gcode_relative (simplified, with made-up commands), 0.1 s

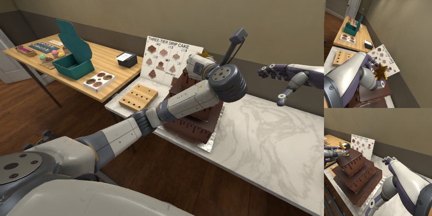R 564 -177 319, -12 63 -77, 98 20 0, 96, tips 15 -37 106, 21 130 106, 4 130 108, -12 131 105, -31 125 83. L 613 47 355, 94 -13 -32, -14 -99 0, 32, tips 15 -15 124, 15 -80 126, 6 -43 72, -10 -40 62, -21 -39 57. Base. Camera 123 29 592, 62 24 -74, 36 -93 0

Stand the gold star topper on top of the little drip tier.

T1 G91 G1 X0.0 Y0.0 Z0.0 A0.0 B0.0 C0.0 S95.7
T2 G91 G1 X-2.3 Y0.2 Z-0.1 A0.0 B0.0 C0.0 S32.1
